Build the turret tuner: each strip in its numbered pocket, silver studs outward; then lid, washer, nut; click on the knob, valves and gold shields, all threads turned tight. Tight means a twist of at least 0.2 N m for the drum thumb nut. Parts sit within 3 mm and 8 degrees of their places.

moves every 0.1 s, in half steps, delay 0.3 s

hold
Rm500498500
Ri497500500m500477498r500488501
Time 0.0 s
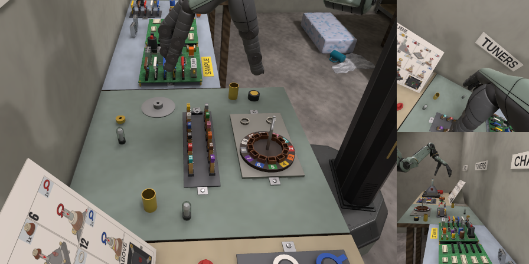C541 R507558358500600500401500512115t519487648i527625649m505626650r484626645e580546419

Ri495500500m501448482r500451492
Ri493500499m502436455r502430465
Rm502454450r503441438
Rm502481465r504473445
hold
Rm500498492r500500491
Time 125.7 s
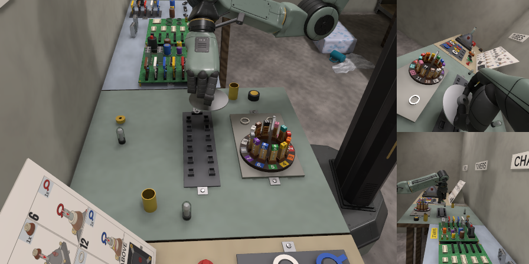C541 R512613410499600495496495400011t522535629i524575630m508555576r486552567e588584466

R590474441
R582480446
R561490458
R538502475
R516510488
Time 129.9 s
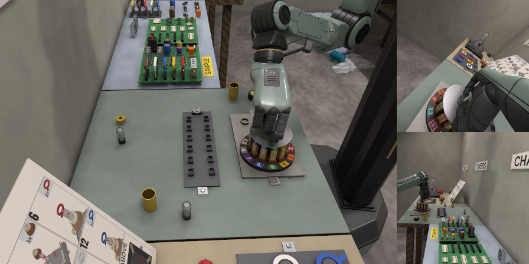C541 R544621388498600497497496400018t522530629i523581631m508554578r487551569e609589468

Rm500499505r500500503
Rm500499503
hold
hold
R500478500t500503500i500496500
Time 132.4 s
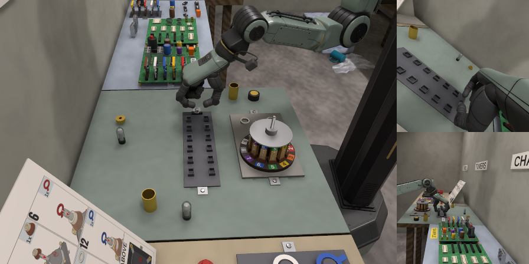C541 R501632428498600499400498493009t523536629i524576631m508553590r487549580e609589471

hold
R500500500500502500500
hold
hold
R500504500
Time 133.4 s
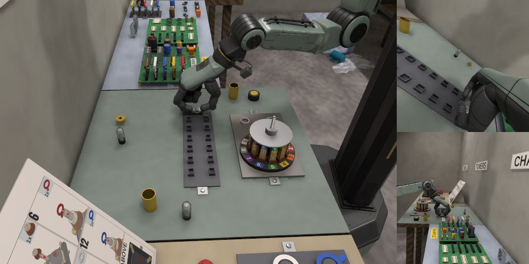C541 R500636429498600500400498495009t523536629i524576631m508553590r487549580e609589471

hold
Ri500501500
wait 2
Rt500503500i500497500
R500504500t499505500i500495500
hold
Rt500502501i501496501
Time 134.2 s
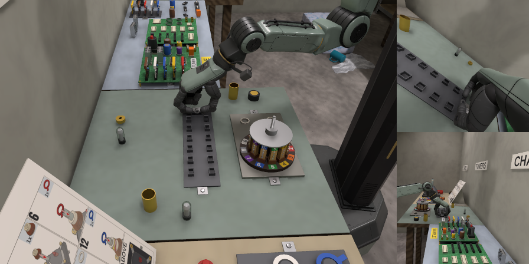C541 R500638429498600499400498495009t523536628i524576630m508553590r487549580e609589471

Ri500496501
Rt500501500i500495500
Rt500499500i500499500
Rt501501499i501498499m500500499r500500498
Rt501504498i501496498m500499496r500500496
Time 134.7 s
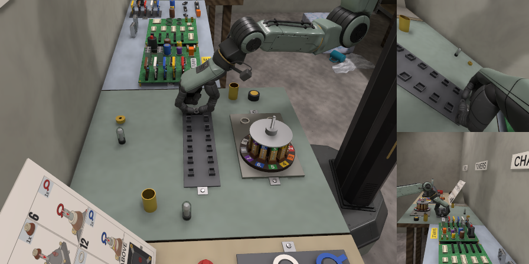C541 R500637428498600499400497495002t522541629i524570631m508553590r487549580e609589471

hold
Rt501505498i501495498m500500496r500500496
Rm500500496r500500497
Rm500500496r500500497
Ri500495498m500500496r500501497
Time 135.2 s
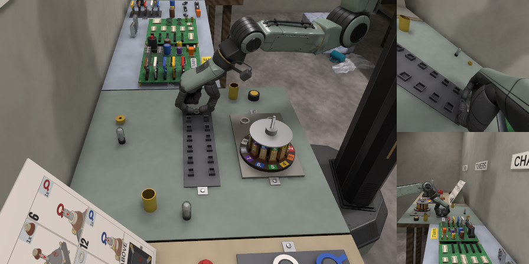C541 R500638428498600499400498495001t522540628i525569631m508552586r487549576e609589471

hold
R502500499m500500496r500501497
R501492502
R502482499m500501497r500501497
R506474494t500505498m500501498
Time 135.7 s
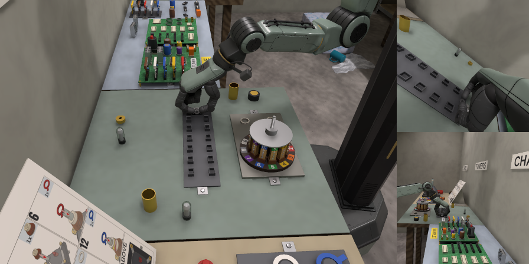C541 R500637428498600499400498495001t523540628i524569631m508552580r487550571e609589471

R517468485t500503499i501497499m500501499r500501499
R531464474497500499500m500500502r500500501
R546458460493500500500m500500503r500500503
R560450448490500499500i500497498
R571448439490500499500t500504499i500496498r500500501
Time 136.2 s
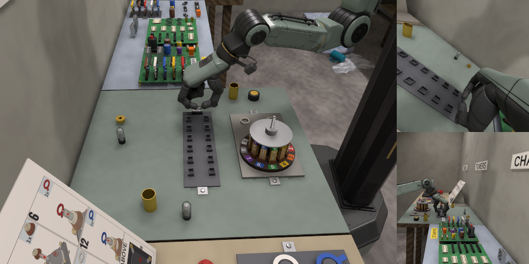C541 R503631426498600499400498495002t522540629i525569631m508553576r487551568e609589471

R576448433490498499500t500504498m500500499r500500499
R578448432489498497500t500505498i501495498m500500498r500500498
R580450431489500497500t500506497i501495497r500501497
R579454429489500497500m500501498
R580456431489500497500
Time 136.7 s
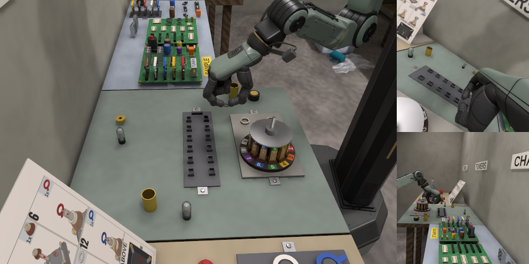C541 R521617410497599490400497495002t522540629i524569631m508553579r487551570e616590472

R571466439489500497500
R554480451491498496500
R534496468
R514510485
R502514496t501505498i501496498m500500499
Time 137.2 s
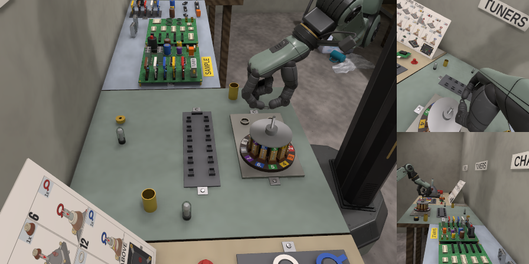C541 R542606392498598481400497496002t522540629i524569631m508554576r487552568e618590471

R498510501t501503499i501497499m500499500
R498506501i500498499m500499503r500499502
Rm500499504r500499503
Rt500502499m500499504r500499504
hold
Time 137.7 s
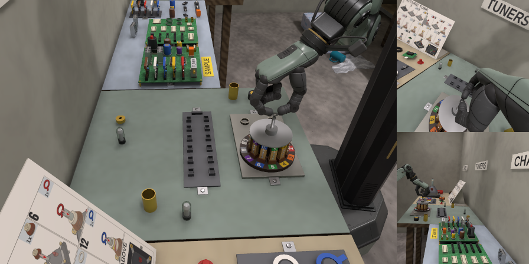C541 R545608389499598479400498495002t522540629i525569631m508554576r487552568e618590471

hold
R502504503
R503506505
R502506503
R500506500
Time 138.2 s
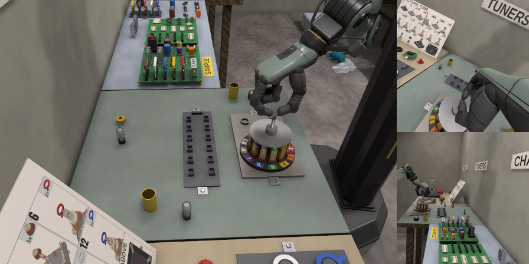C541 R545609389499598479400498495001t522540629i524569631m508552581r487550572e619590471

hold
R499502498
R499502498
R500504500
R500506500503500501500
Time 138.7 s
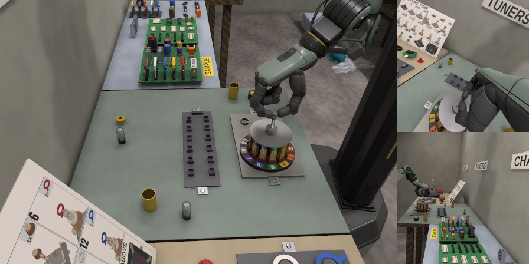C541 R545610389499598479400498495001t522540629i524569631m508552581r487550572e619590472

R500510500505500501500
R502514499510500501500
R501520497513500499500
R499522498514500501500t500503499i501497499m500500501r500499501
R499522498514500501500
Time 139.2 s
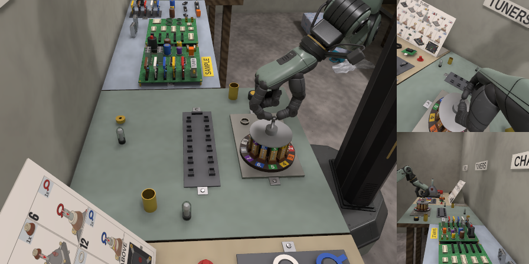C541 R545612389499598482400498495001t522540629i524569631m508552581r487550572e619590472

R502518499
R500512500
R500506500
hold
hold
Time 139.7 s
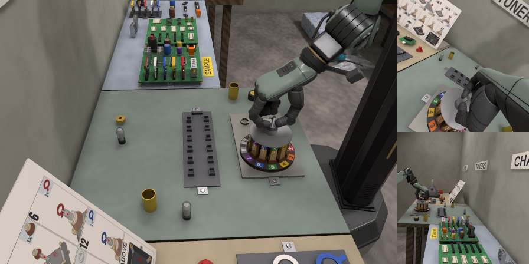C541 R545618389499600493400498495001t522541629i525569631m508552581r487549573e618590469

Rt500501499i500498499
Rt501500500i500499500
R500502500t500499500i500501500
hold
R500500500t500498500i500502500
Rt500498500i500502500
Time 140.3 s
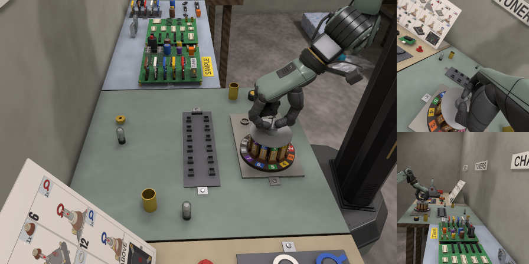C541 R545618389499600493400498495001t522541629i525569631m508552581r487549573e618590469

Rt500495500i499506500
Ri499506500m500500504r500499503
Rt500498500m500500506r500499505
Rm500500506r500499505
Rm500500504
Ri500500499r500500502
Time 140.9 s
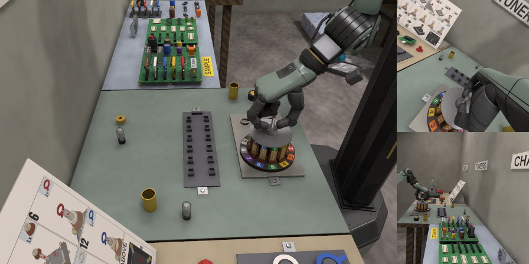C541 R545618389499600493400498495009t522536629i524576631m508552584r487549575e618590469

R500498500
R500496500m500500501
R500488500
R500474500
R500460500
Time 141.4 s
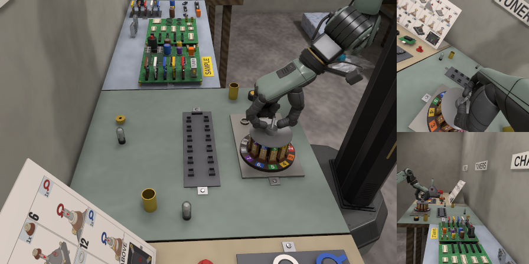C541 R545618389499600493400498495009t522536629i524576630m508552589r487548579e618590469

R500450500
R500450500
R500460500
R500472500
R500482500
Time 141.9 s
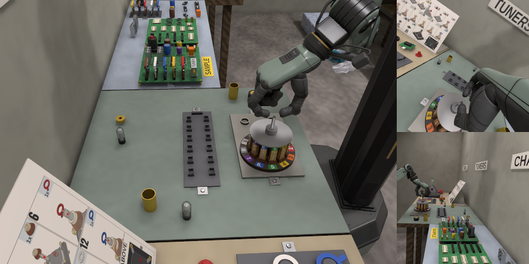C541 R545607389499600492400498495009t522536629i524577630m508552590r487548579e615590465

R500492500
hold
R500500500
hold
hold
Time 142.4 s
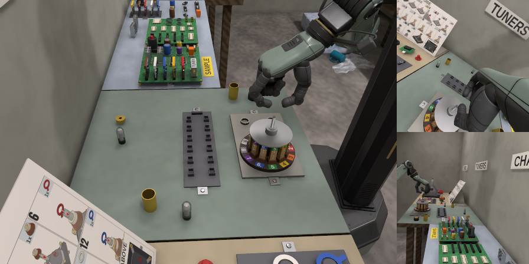C541 R545602389499600493400498495009t522536629i524577630m508552590r487548579e614589463

Rt500499502i499502503m500500501
Rt501492510i499511512m499501513
Rt500476519i500529520m498514538
Rt502460517i503540515m499549555
Rt500463508i507533505m501564543
Rt497477500i507517498m502556519
Rt496490498i505506498m502531502
Rm501512500
Rm500504500
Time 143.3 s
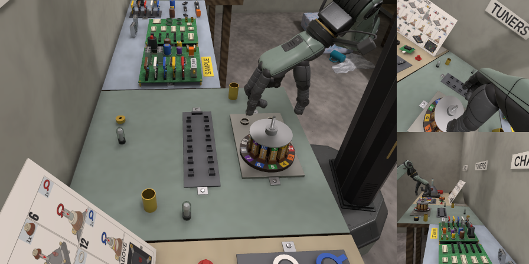C541 R545602389499600493400498495101t523494649i527622650m507606650r487548579e614589463

Rt500499500
R492498502t500507501i500501499m500497500
R470496509502496499500t500511501i500497499m500493500
R443498518502490499500t500513501i500494499m500490500
R413506527502484499500t500511500i500493499m500489500
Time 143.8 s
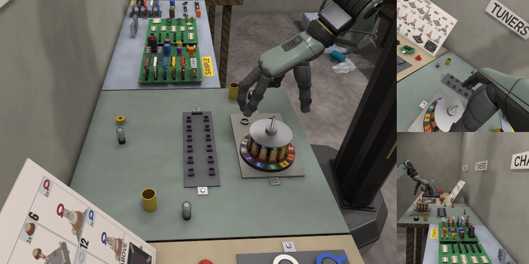C541 R545602389499600493400498495115t519487647i530620651m508625650r487548579e614589463

R394514533502482499500t500511500i501493499m500489500
R386518536502480499500t500511500i501492500m500490500
R384520537502480499500t500511500i500490500m500490500
R383524538503480501500t500511500i500489500m500489500
R383526535503480501500t500510500i500489500m500489500
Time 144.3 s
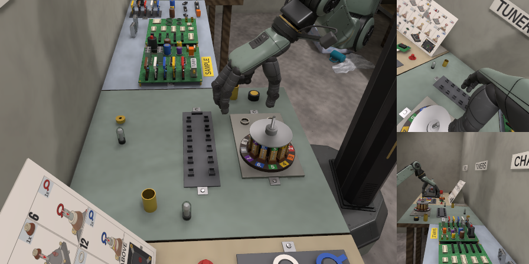C541 R524604396502600495402501482084t520506649i531609650m508610650r487548579e605588461

R383528535503480501500t500509500i500489500m500489500
R384528537503480501500t500508500i500489500m500489500
R384530537503480501500t500508500i500489500m500489500
R390530534503480501500t500507500i500494500m500495500
R399530530503482501500t500503500i500495500m500495500
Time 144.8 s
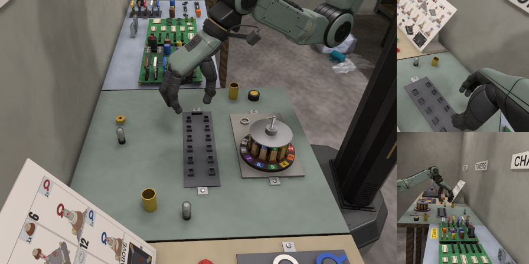C541 R491611406505600498407504462051t519522649i531592650m508593650r487548579e585582459

R407530528502484503500t500499500i500499500m500499500
R421528524502486503500t500503499i500496499m500497499r500500499
R434528521501488502500t500502500i500499500m500498500r500500501
R439528518501490502500t500503500i500498500m500498500r500501500
R445528514501490502500t500506499i499497499m500497499r500501498
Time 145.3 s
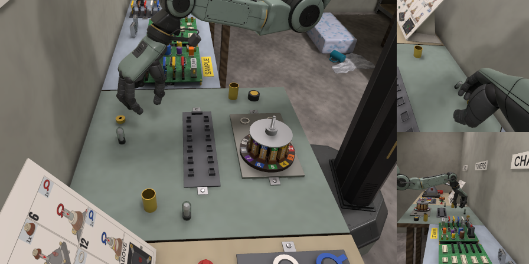C541 R463620415505600502415506447036t519528649i531583650m508584650r487548579e563569460

R455530511501492502500t500499500i499500500m500499500r500500501
R466532509501494502500t500498500i500501500m500501500r500499501
R481526504
R496518500
R502510499
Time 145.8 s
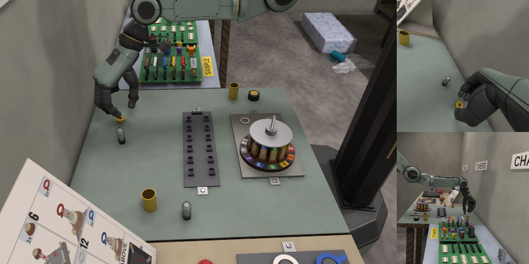C541 R449627420506600503420506440027t520533648i530580649m508580649r487549578e550558460

hold
hold
hold
R499506498
R498512497
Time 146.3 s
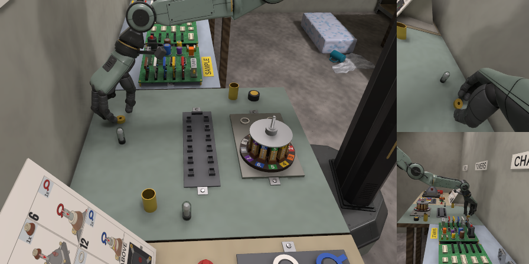C541 R447631420505600503421506439032t519530648i531581650m508582649r487548580e547554460

R499512498
R500512500
R500510500
R500506500
R500504500
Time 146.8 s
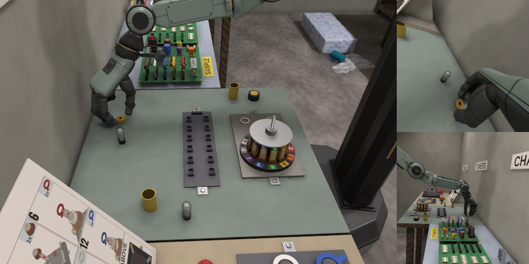C541 R447634420505600504421506439032t519530648i531581650m508582649r487548580e545553459

hold
R500500500
hold
Rt500501500i500499500m500499500
Rt500505500i500496500m500495500
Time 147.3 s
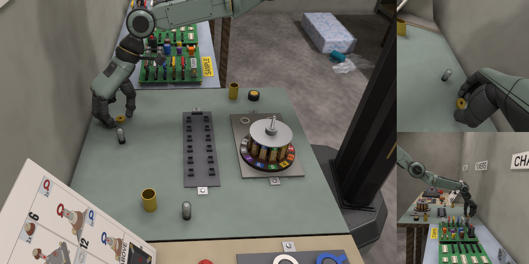C541 R447635420505600503421506439032t519530648i531581650m508582649r487548580e545552459

Rt500508500i500493500m500492500
Rt500510500i500491500m500490500
Rt500505498i500498499m500498499r500500499
Rt502514495i499495498m500496497r500500497
Rt503524491i498491496m499492495r500500496
Rt503524492i498489496m499489495
Ri498487496m499488495r500500496
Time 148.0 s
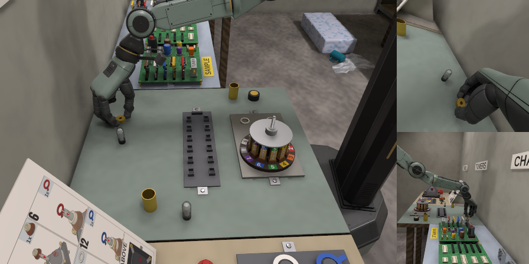C541 R447635420505600503421506439020t519536649i531575650m508575650r487548580e545552459

hold
Rr500500497
Rt502522492m500489496r500501497
hold
R502496499r500501497
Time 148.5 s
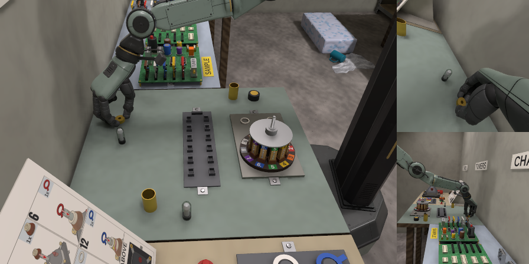C541 R447635420505600504421506439017t520539647i531576649m507575649r487548574e545552459

R510484497500496500500
R522472494500492500500r500501498
R539468488500488500500
R553470484500484500500r500502498
R562472483500482500500
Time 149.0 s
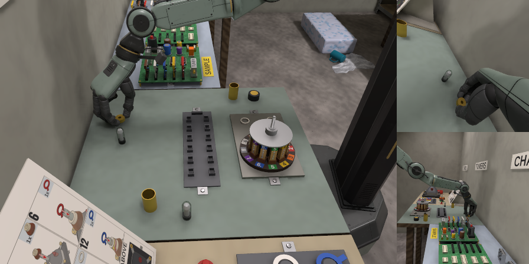C541 R447633420505600504422506438017t519539647i531575649m507575649r487549570e546554460

R573470477501478497500
R584468473501474497500
R594466469499472498500
R602464469499470498500
R606464467501468497500
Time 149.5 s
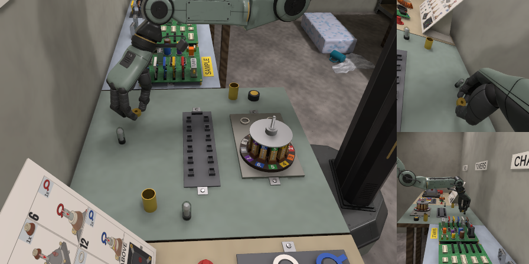C541 R464624414503600505434506425017t519539647i531575649m507575649r487552567e563570461

R606464467501466497500
R606466467501466497500
R606466467501468497500
R606466467500468496500
R608468465500466496500
